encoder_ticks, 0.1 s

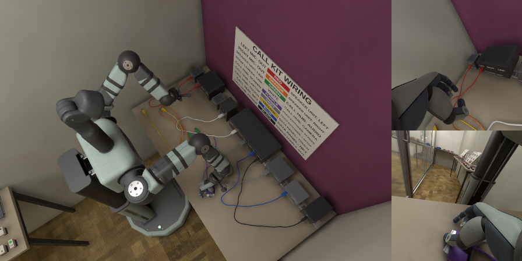R joints 97 -6 -25 92 -30 -51 -129, 297 -307 13, -26 -42 -87, -84 54 -1, 17, tips 13 19 104, 13 60 105, 5 37 63, -8 34 55. L joints 130 4 39 116 69 -2 80, 481 188 204, 20 -7 -98, -34 -94 0, 10, tips 14 -23 91, 15 -55 92, 6 -37 62, -9 -34 55. Torso joints 809. Base. Camera 210 -557 1411, 17 39 -91, 82 -56 -9
3150,1975,1767,3094,1701,1473,581,17,13,19,104,13,60,105,5,37,63,-8,34,55,3530,2098,2495,3368,2831,2029,2959,10,14,-23,91,15,-55,92,6,-37,62,-9,-34,55,809,0,0,2048

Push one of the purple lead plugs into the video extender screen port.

3146,1977,1776,3076,1702,1461,591,18,13,18,104,12,60,105,5,37,63,-9,34,55,3530,2097,2494,3367,2831,2028,2958,10,14,-23,91,15,-55,92,6,-37,61,-9,-34,55,809,0,0,2048
